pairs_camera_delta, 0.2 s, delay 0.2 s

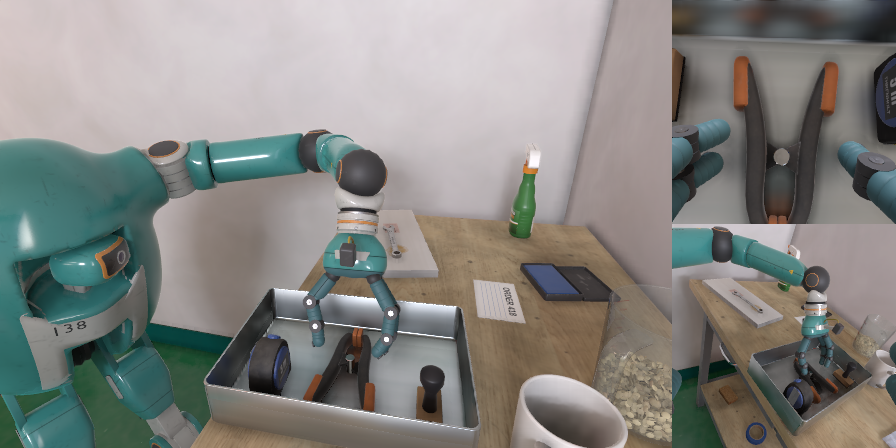R -358 -49 343, 81 5 58, 58 -6 -81, 126, tips 0 -75 146, 12 74 147, -12 74 147. L 18 160 501, -8 99 -10, -97 -6 23, 70, tips 0 43 146, 12 -42 147, -12 -47 147. Camera 400, -3 -92 -38

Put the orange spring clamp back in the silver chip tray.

R: position x=+0 y=+0 z=+0 | L: position x=-4 y=-81 z=-33 rotation rx=+0.1 ry=-0.1 rz=+0.1 grip=+15 thumb thumb_x=+0 thumb_y=+9 thumb_z=+0 index index_x=+0 index_y=-10 index_z=+0 middle middle_x=+0 middle_y=-5 middle_z=+0
